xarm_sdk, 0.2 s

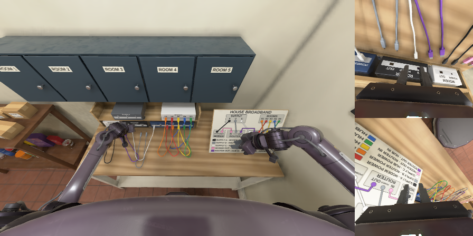R 404 -309 183, 32 32 -89, -70 72 0, 25. L 568 326 83, 56 9 -82, -16 99 0, 28. Base. Head 0 52. Camera 129 -1 768, 61 0 -79, 0 -100 0
right.set_servo_cartesian([403.6, -308.6, 183.4, 179.9, 27.1, -135.7])
right.set_gripper_position(193)
left.set_servo_cartesian([568.4, 326.1, 82.7, 179.9, 34.9, -170.6])
left.set_gripper_position(215)
base.move(0.0, 0.0, 0.0)
head.move(-0.1, 52.0)

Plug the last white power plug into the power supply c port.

right.set_servo_cartesian([403.7, -308.8, 183.3, 179.9, 27.1, -135.7])
left.set_servo_cartesian([567.7, 331.1, 81.9, 179.8, 34.9, -170.3])
